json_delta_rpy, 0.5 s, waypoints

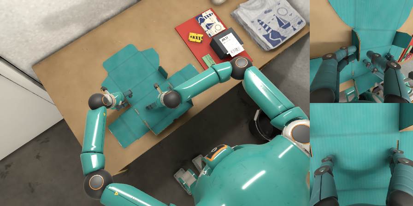R 518 -7 19, 35 -2 -94, 2 -100 3, 126, tips 0 -75 146, 12 74 147, -12 74 147. L 597 130 74, 2 -47 -88, 4 -88 47, 24, tips 0 21 145, 12 -20 146, -12 -20 147. Base. Camera 289 199 1112, 20 -15 -97, -61 -79 0

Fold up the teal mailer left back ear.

{"right": {"position": {"x": -1.0, "y": 0.4, "z": -13.7}, "rotation": {"roll": 0.7, "pitch": 0.7, "yaw": 0.2}, "grip": 0.93, "thumb": {"thumb_x": 0.0, "thumb_y": 7.1, "thumb_z": 2.2}, "index": {"index_x": 0.0, "index_y": 0.3, "index_z": -0.1}, "middle": {"middle_x": 0.0, "middle_y": -27.5, "middle_z": 6.1}}, "left": {"position": {"x": 7.1, "y": -1.6, "z": -8.1}, "rotation": {"roll": 9.8, "pitch": 0.5, "yaw": -0.5}, "grip": 0.07, "thumb": {"thumb_x": 0.0, "thumb_y": -8.8, "thumb_z": 0.0}, "index": {"index_x": 0.0, "index_y": 8.5, "index_z": 0.1}, "middle": {"middle_x": 0.0, "middle_y": 8.5, "middle_z": 0.1}}, "base": {"forward": 0.0, "left": -0.1, "turn_left": 0.0}}
